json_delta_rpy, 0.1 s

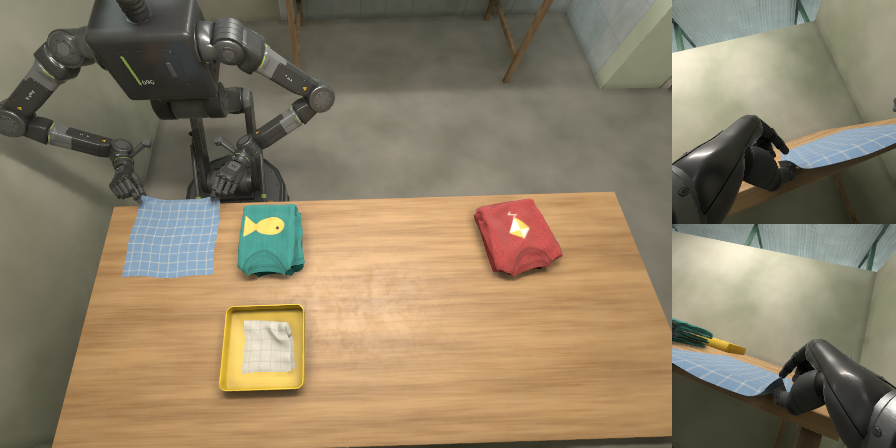R 348 -134 25, 74 47 -49, 55 0 83, 7, tips 15 30 124, 16 63 125, 6 43 74, -10 40 66, -21 39 60. L 350 110 24, 73 -47 -49, -56 0 -83, 8, tips 15 -30 124, 16 -62 125, 6 -44 74, -10 -40 66, -22 -39 59. Base. Camera 956 496 1074, -42 1 -91, 4 100 -1

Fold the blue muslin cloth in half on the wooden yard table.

{"right": {"position": {"x": -1.1, "y": -0.1, "z": -1.5}, "grip": 0.03, "index": {"index_x": 0.0, "index_y": -2.7, "index_z": 0.1}}, "left": {"position": {"x": -1.7, "y": 0.9, "z": -0.5}, "grip": 0.03, "thumb": {"thumb_x": -1.0, "thumb_y": -1.0, "thumb_z": -0.5}, "index": {"index_x": -0.3, "index_y": 3.5, "index_z": -0.1}}}
